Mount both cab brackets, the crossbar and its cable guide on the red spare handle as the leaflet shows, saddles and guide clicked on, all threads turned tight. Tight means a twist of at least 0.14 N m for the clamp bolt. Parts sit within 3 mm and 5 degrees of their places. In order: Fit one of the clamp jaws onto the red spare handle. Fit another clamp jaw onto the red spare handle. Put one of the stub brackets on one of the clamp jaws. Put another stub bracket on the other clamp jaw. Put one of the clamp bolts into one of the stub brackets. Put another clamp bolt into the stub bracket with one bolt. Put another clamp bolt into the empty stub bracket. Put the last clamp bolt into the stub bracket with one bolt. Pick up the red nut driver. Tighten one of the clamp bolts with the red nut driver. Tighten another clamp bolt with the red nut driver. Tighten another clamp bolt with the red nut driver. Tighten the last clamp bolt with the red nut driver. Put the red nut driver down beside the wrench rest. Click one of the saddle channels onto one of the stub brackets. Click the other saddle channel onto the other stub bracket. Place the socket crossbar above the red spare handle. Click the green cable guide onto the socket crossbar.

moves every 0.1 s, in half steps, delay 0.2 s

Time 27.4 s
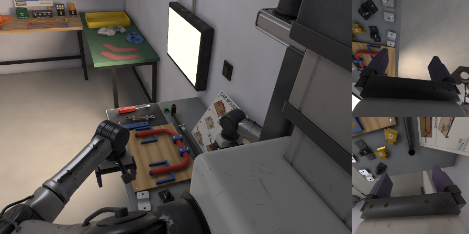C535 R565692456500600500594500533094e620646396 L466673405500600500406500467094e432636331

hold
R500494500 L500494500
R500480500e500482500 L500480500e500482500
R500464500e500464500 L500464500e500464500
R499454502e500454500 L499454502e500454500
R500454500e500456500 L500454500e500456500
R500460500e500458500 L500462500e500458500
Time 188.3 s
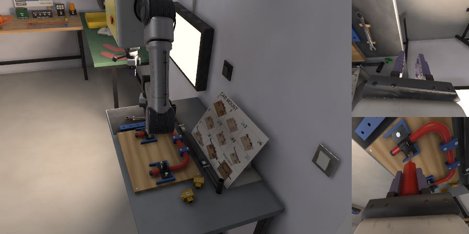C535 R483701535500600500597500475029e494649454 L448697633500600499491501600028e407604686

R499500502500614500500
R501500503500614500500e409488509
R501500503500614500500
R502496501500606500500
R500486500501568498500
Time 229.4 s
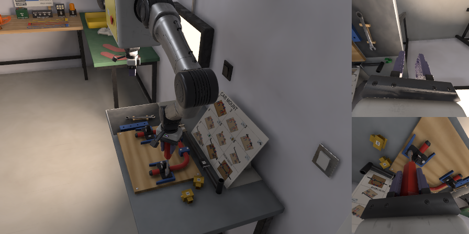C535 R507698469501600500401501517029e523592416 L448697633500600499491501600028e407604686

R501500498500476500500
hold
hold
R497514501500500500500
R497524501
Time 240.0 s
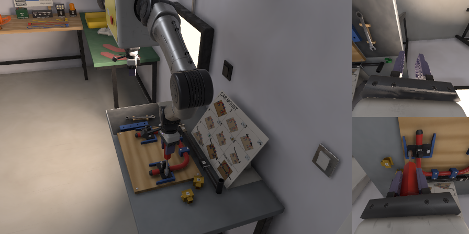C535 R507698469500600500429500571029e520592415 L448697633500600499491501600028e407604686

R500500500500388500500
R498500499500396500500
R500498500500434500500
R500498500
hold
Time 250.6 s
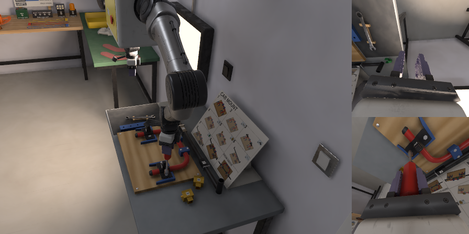C535 R507699469500600500495500600029e517592414 L448697633500600499491501600028e407604686

R500498500500386500500
R500498500500388500500
R499500502500388500500
R499500502500388500500
R500500500500388500500
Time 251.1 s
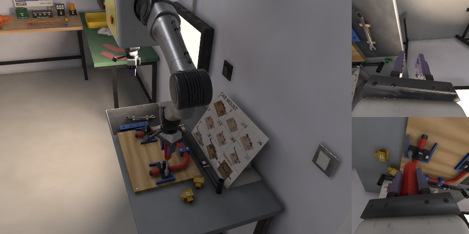C535 R507699469500600500416500554029e519592415 L448697633500600499491501600028e407604686

R500500500502396501500
R500500500502434501500
R500498500500476500500
hold
hold
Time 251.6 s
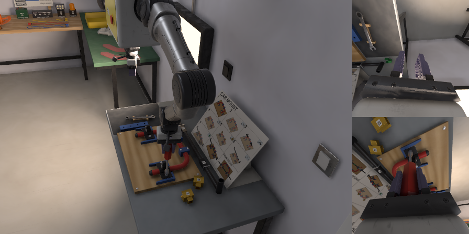C535 R507698469500600500401500486029e521592415 L448697633500600499491501600028e407604686

R500512500500500500500
R500524500
R500518500
hold
hold
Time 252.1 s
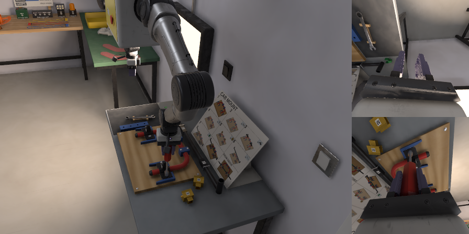C535 R507702469500600500401500486029e520595416 L448697633500600499491501600028e407604686

R500500500
R500500500498508499500
R500500500500548500500
R501500498500590500500
R501500498500612500500
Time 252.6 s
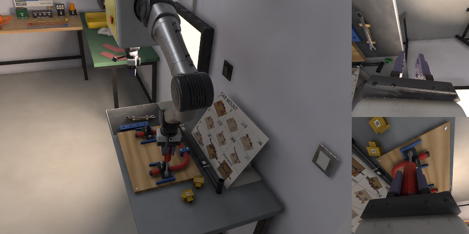C535 R507702469500600500400500501029e520595416 L448697633500600499491501600028e407604686

R501498498498616499500
R501498498498616499500
R501500498498616499500
R501500498498616499500
R499500497498616499500
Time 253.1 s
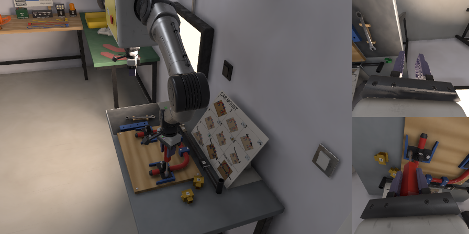C535 R507702469500600500462500592029e517595415 L448697633500600499491501600028e407604686

R499498497498616499500
R499498497498618499500
R501500498497618501500
R499500497499616502500
R498500499500616500500
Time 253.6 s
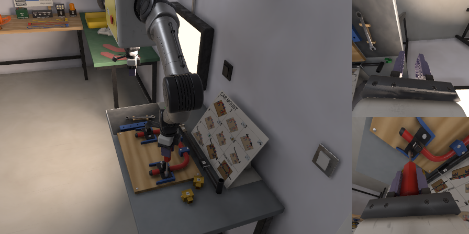C535 R507702469500600500564500577029e513595414 L448697633500600499491501600028e407604686

R498500499498616499500
R500498500499616502500
R500498500499618502500
R498500499500618500500
R497500501500616500500
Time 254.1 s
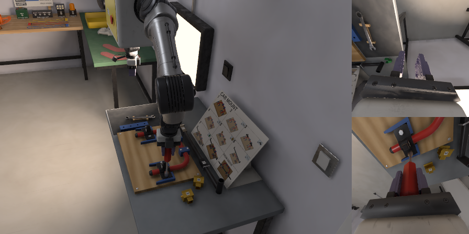C535 R507702469500600500598500479029e507596413 L448697633500600499491501600028e407604686

R500500500499616502500
R501500503499616502500e452508497
R501500503500616500500
R502500501501616498500
R502500501501616498500
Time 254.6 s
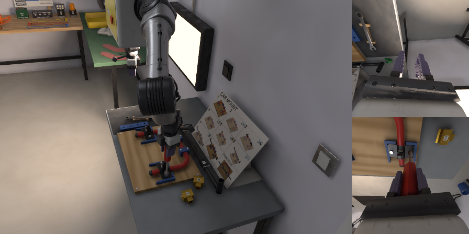C535 R507702469499600499526500404029e494599413 L448697633500600499491501600028e407604686

R504500501501608498500
R502500501501568498500
hold
hold
hold
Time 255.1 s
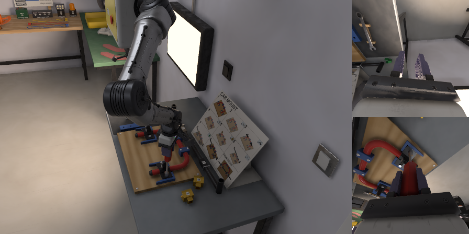C535 R507702469499600500465500406029e475603416 L448697633500600499491501600028e407604686

R504500501501542498500
R504500501501578498500e426522528
R500500500501560498500
R502500501501522498500
hold
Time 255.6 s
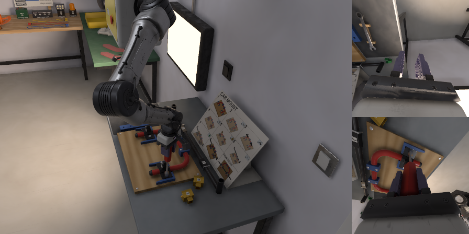C535 R507702469499600500434499425029e466606419 L448697633500600499491500600028e407604686

hold
R502500501501528498500
R502500501501552498500
R502500501499540497500
R502500501501516498500
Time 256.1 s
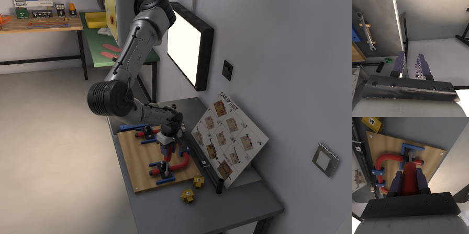C535 R507702469499600500421499439029e460608423 L448697633500600499491501600028e407604686

hold
hold
R502500501501520498500
R502500501501534498500
R502500501501528498500
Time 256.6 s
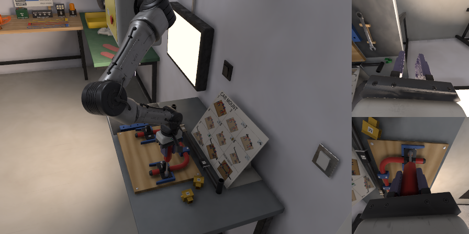C535 R507702469499600500413499451029e457609425 L448697633500600499491501600028e407604686

hold
hold
hold
R504500501501494498500
R504498501501486498500e516490487
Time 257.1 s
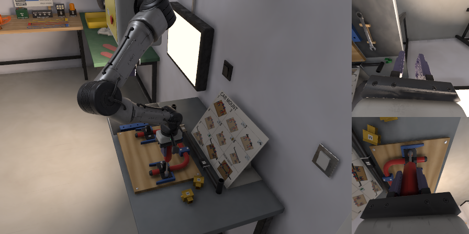C535 R507702469499600500410499457029e454610427 L448697633500600499491501600028e407604686

R502488501501488498500
R500478500501494498500
R500478500501496498500
R499478502500490500500
R499470504500472500500
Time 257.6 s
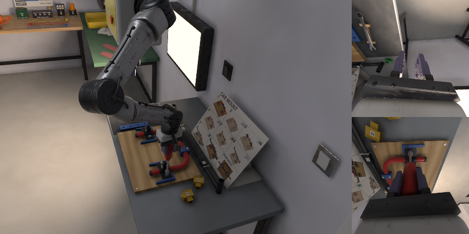C535 R507698469500600500413500450029e456607424 L448697633500600499491501600028e407604686

R499460504500456500500e511472483
R498460506500442500500e457496518
R497464509500436500500e423518547
R494468511500430500500e432522552
R497472509500418500500e455514537
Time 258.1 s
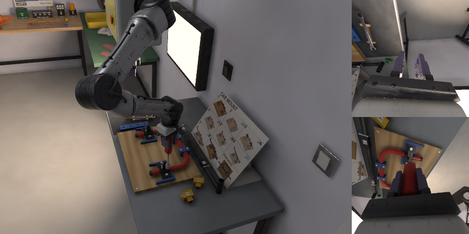C535 R507688471500600501447501415029e450604426 L448697633500600499491501600028e407604686

R497480509500406500500e475508523
R496490511500402500500e493504508
R496496511498402499500e506500496
R496498511498400499500e515498488
R496498511500402500500e517496487
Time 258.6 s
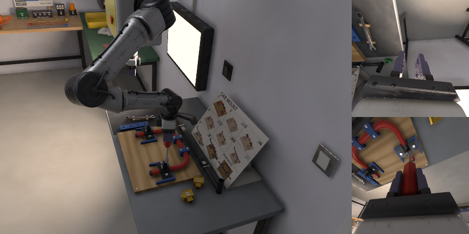C535 R506685474500600500531500405029e444606430 L448697633500600499491501600028e407604686

R496500511502402501500e521494484
R496500511500402500500e528492481
R496500511500402500500e537490473
R496498511500402500500e554484464
R496498511500402500500e576478455
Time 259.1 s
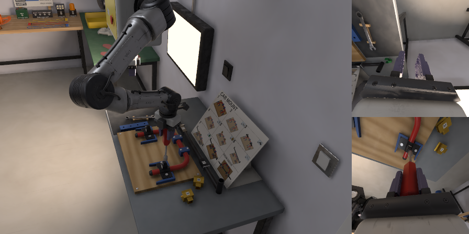C535 R504685477500600500594500467029e451604425 L448697633500600499491501600028e407604686

R496498511500402500500e594474451
R498500512500404500500e603478457
R495500513500402500500e604482466
R495498513502402501500
R495498513502402501500e630482482
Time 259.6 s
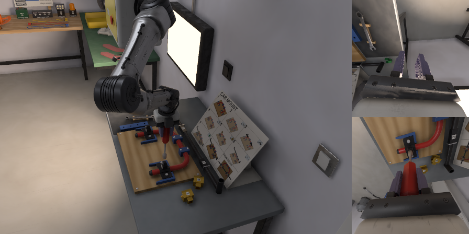C535 R503685480500600500584500555029e475599414 L448697633500600499491501600028e407604686

R496500511500402500500e637488493
R498500510500404500500e597496502
R497500509499404502500
R494504511499402502500
R496510511500402500500
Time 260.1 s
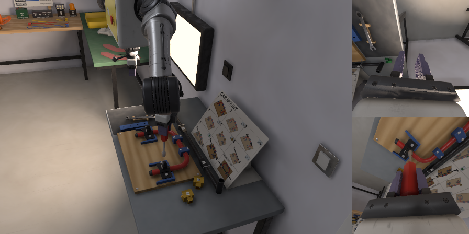C535 R502685483500600500507500600029e502597413 L448697633500600499491501600028e407604686

R495516513500404500500
R496520511500412500500
R498522510502424501500
R498516506502444501500
R499510504500466500500
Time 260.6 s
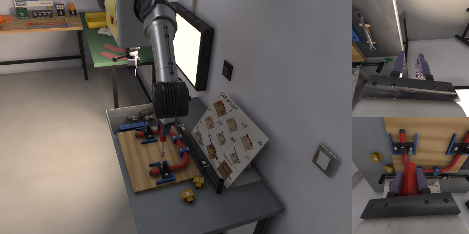C535 R501689486500600500438500578029e506602415 L448697633500600500491500600028e407604686

R499504502500484500500
hold
hold
hold
hold
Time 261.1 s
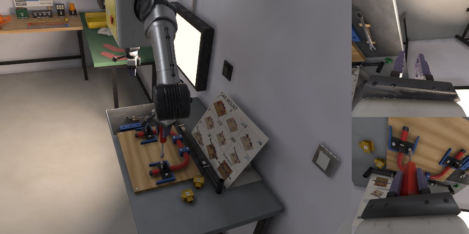C535 R501691487500600500426500567029e507604416 L448697633500600499491501600028e407604686

R500508500500498500500
R500520500498496499500
R502530501498496499500
R502534501500496500500e485520507
R501530498
R499524497
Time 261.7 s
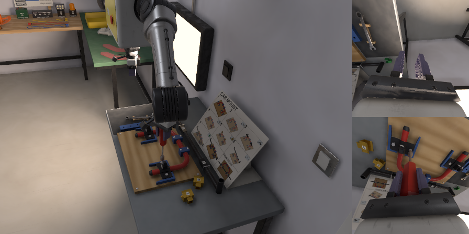C535 R501696487500600500424501565029e505607417 L448697633500600499491500600028e407604686

R500518500
R502510501
R500504500
hold
R500500500
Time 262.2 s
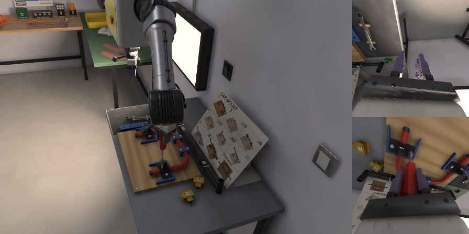C535 R501701486500600500424500565029e503610418 L448697633500600499491501600028e407604686

hold
R502500501500508500500
R502500501500548500500
R500500500501590498500
R498498499501610498500e446504497
R500498500500614500500
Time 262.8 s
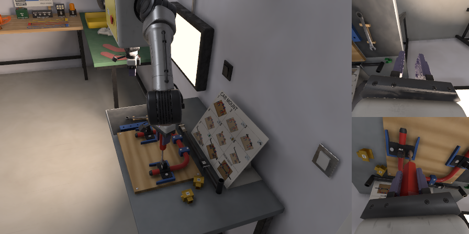C535 R501701486500600500450500587029e500610418 L448697633500600499491501600028e407604686

R500500500500614500500
R498500499500614500500e422508510
R498500499500614500500
R498500499500616500500e402512524
R500500500502616501500
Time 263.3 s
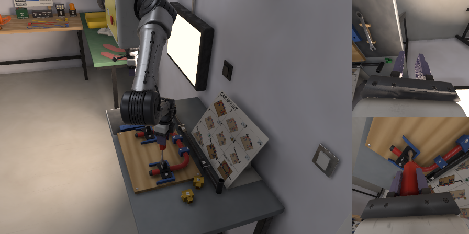C535 R501701486500600499552500586029e480612420 L448697633500600499491501600028e407604686

R498500499500614500500e389518547
R499500502500614500500
R497500501500614500500
R499500502502614501500e393526589
R499500502502614501500
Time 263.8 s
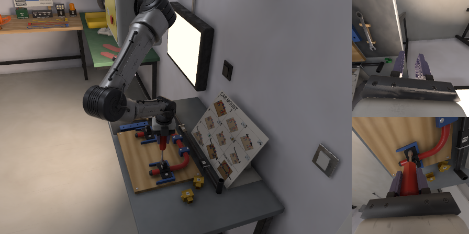C535 R501701486500600500599500484029e451617433 L448697633500600499491501600028e407604686

R499500502500614500500
R501500503501614498500
R501500503501614498500
R503500503501614498500e450532642
R503500503501614498500
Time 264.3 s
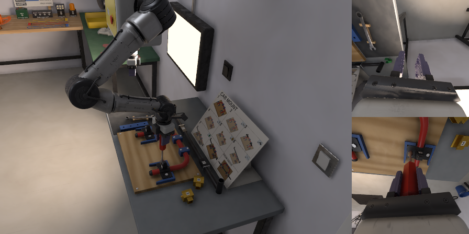C535 R500701486500600500533500406029e428625463 L448697633500600500491500600028e407604686

R503496503501606498500
R503486503503566499500
R504476501
R504480501503492499500
R500492500500474500500
